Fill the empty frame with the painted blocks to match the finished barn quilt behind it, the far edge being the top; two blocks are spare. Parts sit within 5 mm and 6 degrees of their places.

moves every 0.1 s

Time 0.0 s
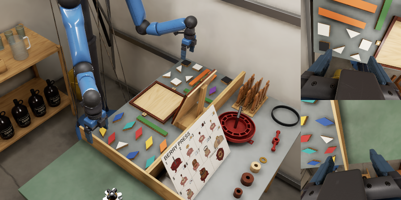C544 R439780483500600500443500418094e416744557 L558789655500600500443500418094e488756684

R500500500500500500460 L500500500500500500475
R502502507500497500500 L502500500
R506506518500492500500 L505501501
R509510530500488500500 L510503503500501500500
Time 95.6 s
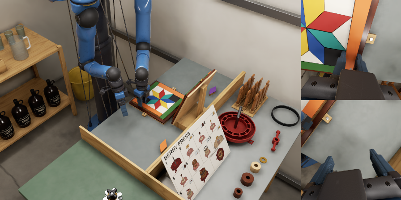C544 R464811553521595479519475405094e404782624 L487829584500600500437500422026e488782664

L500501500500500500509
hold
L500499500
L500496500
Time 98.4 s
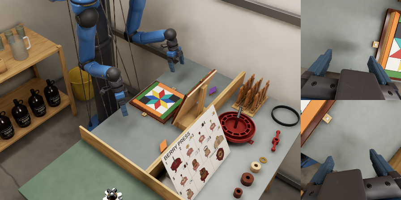C544 R464811553521595479519475405094e404782624 L544811651524595483437502422094e467781702

L495500485503500503460
L491501471504500506460
L487502459506500509460
L485505455507500510460
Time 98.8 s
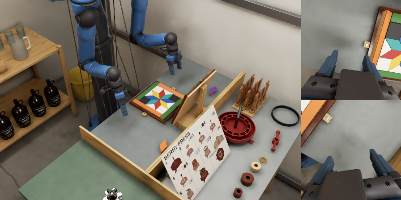C544 R464811553521595479519475405094e404782624 L540811639516598490437502422058e479784697

L485509456506500510460
L486519459505500510460
L488527466505500508460
L492524477503500505471
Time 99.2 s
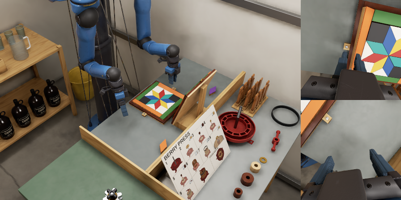C544 R464811553521596479519475405094e404782624 L534819621503600499437501423014e490785685

L496516487501500503500
L498508495
hold
hold
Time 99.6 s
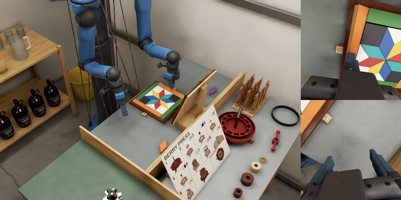C544 R464811553521595479519475405094e404782624 L533824617501600500437501422000e491785683

hold
hold
hold
L500505501500500501500
L500510501
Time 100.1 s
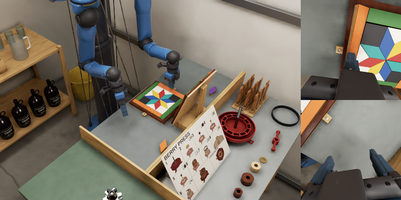C544 R464811553521595479519475405094e404782624 L533824617500600500437500423000e491785683

L500510501
L501507500
L501503501
L502502502
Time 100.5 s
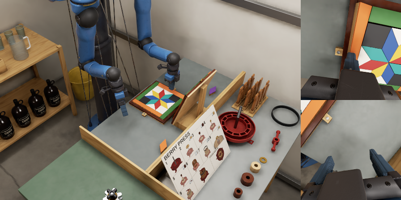C544 R464811553521595479519475405094e404782624 L533827618500600500437500423000e491785684

L504502505
L505502506
L506503507
L506502507
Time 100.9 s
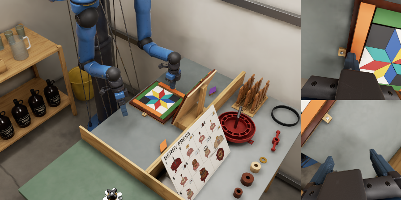C544 R464811553521595479519475405094e404782624 L534827620500600500437500423000e491785684

L505502508
L504502507
L503497505
L501492502500500500540
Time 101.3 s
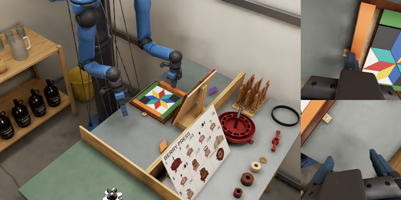C544 R464811553521595479519475405094e404782624 L537827622500600500437500423000e490785685

L497490498500500500540
L494491496500500500540
L494494496500500500540
L496497497500500500536
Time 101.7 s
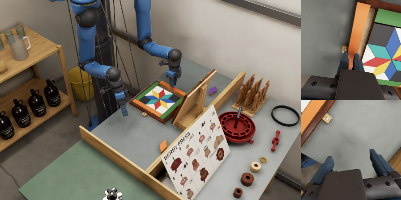C544 R464811553521595479519475405094e404782624 L535823621500600500437500423022e491785684

L498499498
hold
hold
L509505492
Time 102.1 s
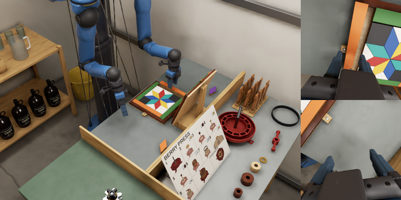C544 R464811553521595479519475405094e404782624 L534823621500600500437500423043e491785684

L517510485
L513511488
L505510496
L500506500
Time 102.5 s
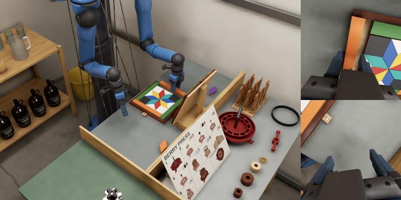C544 R464811553521596479519475405094e404782624 L539827616500600500437500423043e494785680

hold
hold
L500500500500500500460
L501500500501500500460
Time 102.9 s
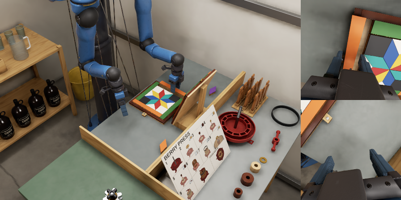C544 R464811553521595479519475405094e404782624 L539828617500600500437500423043e494785680

L501500500501500500460
L500500500500500500500
L499499500499500500462
hold
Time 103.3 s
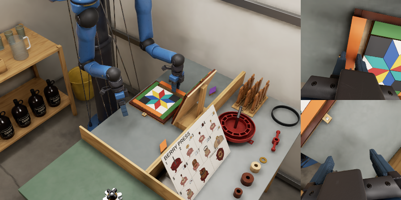C544 R464811553521596479519475405094e404782624 L539828616500600500437500423026e494785680

hold
L500498500
L500496499
L496497495
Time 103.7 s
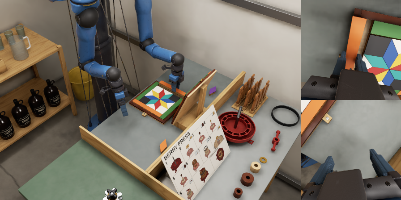C544 R464811553521595479519475405094e404782624 L539827616500600500437500422026e494785680

L493499492
L493499492
L495499494
L497500497
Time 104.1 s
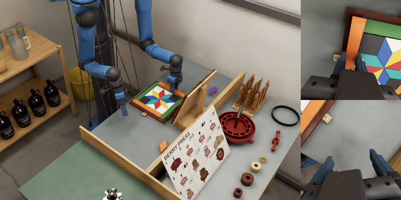C544 R464811553521595479519475405094e404782624 L537827613500600500437500423026e494784679

hold
hold
L500500500
L499501500
L499503500
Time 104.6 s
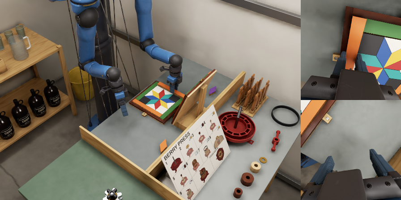C544 R464811553521595479519475405094e404782624 L536827613500600500437500422026e494784679

L499504500
L500504500
L500503500500500500510
L500502500500500500509
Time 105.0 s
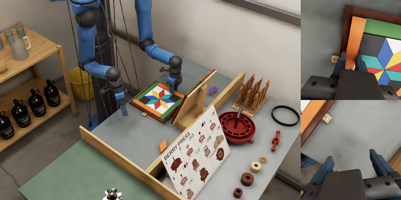C544 R464811553521595479519475405094e404782624 L536829613500600500437500422026e494785679

hold
hold
L500499500
L500493500
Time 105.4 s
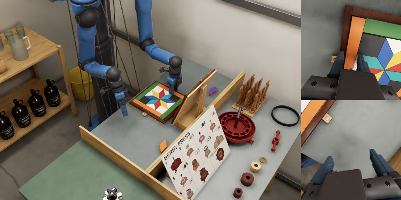C544 R464811553521595479519475405094e404782624 L536829613500600500437500422035e494785679

L500486501
L501482506500500499500
L503479514499500497540
L505473524497500495540
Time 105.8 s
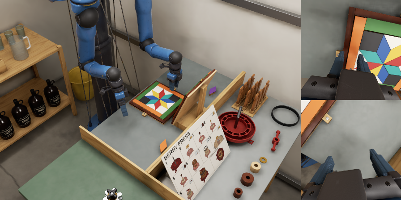C544 R464811553521596479519475405094e404782624 L536823615501600500437500423035e493785680

L506470533496500494540
L508476541495500493540
L509485545494500491540
L510493547494500490540
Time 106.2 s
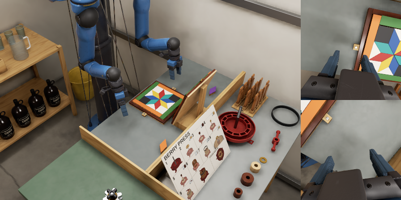C544 R464811553521596479519475405094e404782624 L540811633513599491437501423065e484785693

L510498547495499491529
L508500538496499493500
L505500527497500494500
L503500514
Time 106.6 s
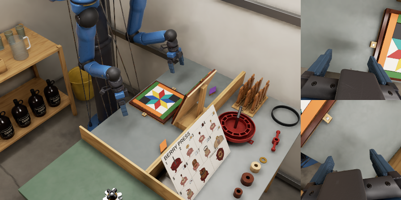C544 R464811553521595479519475405094e404782624 L544810650524596484437502422094e468782702

L502500504
hold
hold
hold
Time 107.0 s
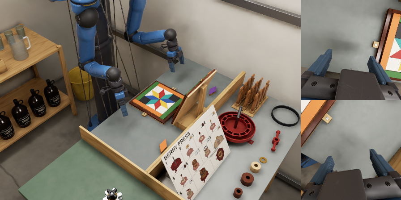C544 R464811553521596479519475405094e404782624 L544811651525596484437503422094e467782702

hold
hold
hold
hold
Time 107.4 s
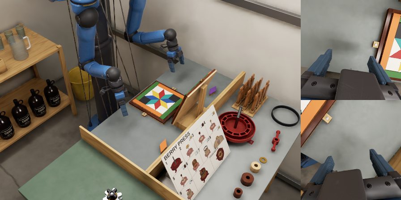C544 R464811553521595479519475405094e404782624 L544811651525596484437503422094e467782702

hold
hold
hold
hold
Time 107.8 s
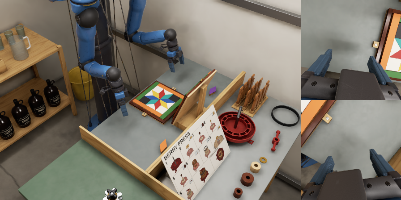C544 R464811553521595479519475405094e404782624 L544811651525596484437503422094e467782702

done
